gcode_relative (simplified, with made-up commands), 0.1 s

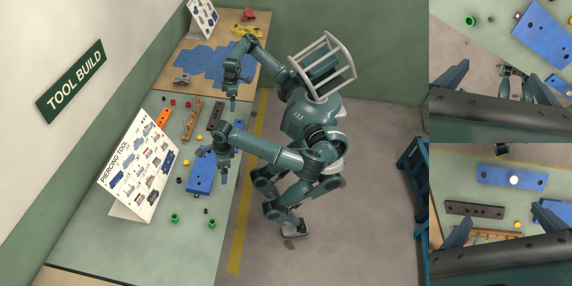R 385 -160 202, 0 0 -100, 0 100 0, 110. L 493 267 227, 0 0 -100, 0 -100 0, 110. Base. Camera 597 940 1122, -8 -67 -74, -99 13 -2

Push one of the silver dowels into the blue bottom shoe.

M100 (base) 13.8 13.4 2.1
